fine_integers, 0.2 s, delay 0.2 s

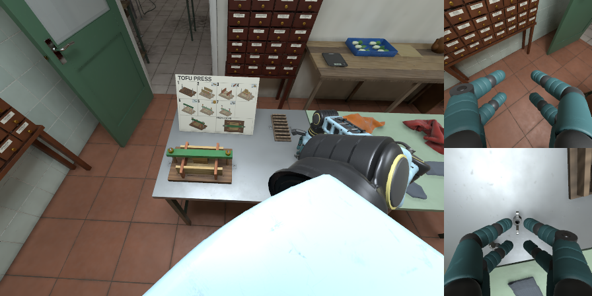R 182 -650 66, 0 0 -100, 51 -86 0, 14, tips 19 -15 131, 19 15 131, -19 16 131, -19 -15 131. L 489 449 400, 78 11 -61, 14 -99 0, 34, tips 19 25 131, 19 -25 131, -19 -25 131, -19 25 131. Base. Head -42 55. Camera 104 -49 758, 42 -38 -82, -67 -74 0
18237,-65008,6635,30310,8225,4,1441,1859,-1521,13091,1857,1540,13120,-1857,1560,13115,-1857,-1521,13110,48941,44883,39973,-27628,-1977,-13498,3386,1858,2499,13127,1857,-2508,13119,-1857,-2507,13119,-1857,2506,13118,0,0,0,-7374,9647

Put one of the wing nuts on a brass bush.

18148,-64941,3544,30345,8098,-50,1450,1858,-1520,13034,1857,1575,13131,-1857,1531,13146,-1857,-1482,13081,48949,44878,39972,-27626,-1978,-13501,3356,1858,2454,13130,1857,-2552,13144,-1857,-2551,13144,-1857,2551,13143,2,3,0,-7357,9646
